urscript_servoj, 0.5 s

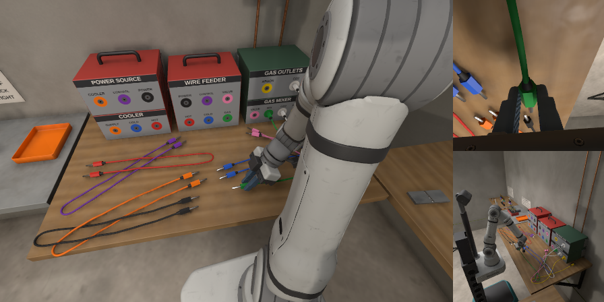R joints 26 9 140 37 50 -142, 355 -32 60, 2 50 -87, -100 5 0, 18. Torso joints 442. Base. Head -15 47. Camera 1 130 624, 66 -17 -73, -25 -97 0
servoj([0.4585, 0.1590, 2.4426, 0.6382, 0.8773, -2.4791])
rq_move(214)
set_torso([0.442])
set_base([0.000, 0.000, 0.0000])
set_head([-0.2557, 0.8148])

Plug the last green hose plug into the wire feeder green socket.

servoj([0.3840, 0.1420, 2.3443, 0.8425, 0.7172, -2.0087])
rq_move(255)
